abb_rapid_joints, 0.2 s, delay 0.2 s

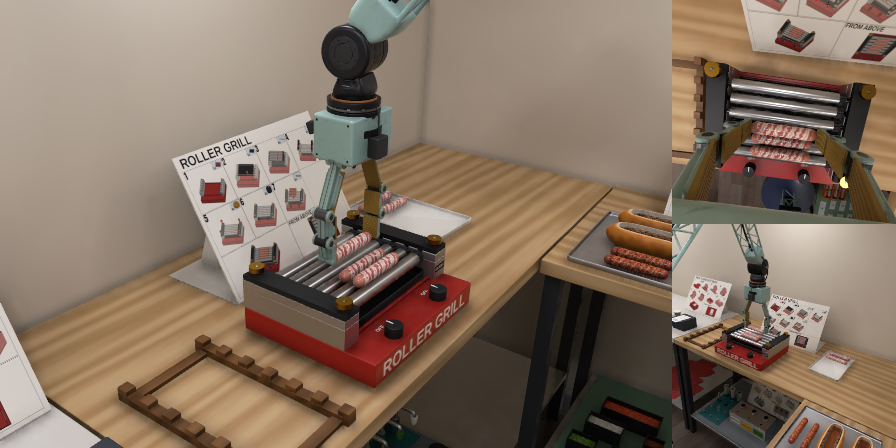R joints -11 43 99 0 38 11, 818 150 151, 0 0 -100, 0 -100 0, 123. Torso joints 178. Base. Camera 195 1043 688, 54 -73 -42, -80 -60 1
MoveAbsJ [-10.7,43.0,98.8,0.2,38.3,10.5], vmax, fine, tool0;
g_MoveTo 122.8;
Set_torso [178.4];
Set_base [0.0,0.0,0.0];

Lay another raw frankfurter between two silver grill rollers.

MoveAbsJ [-10.7,43.8,98.8,0.2,37.5,10.4], vmax, fine, tool0;
g_MoveTo 120.0;
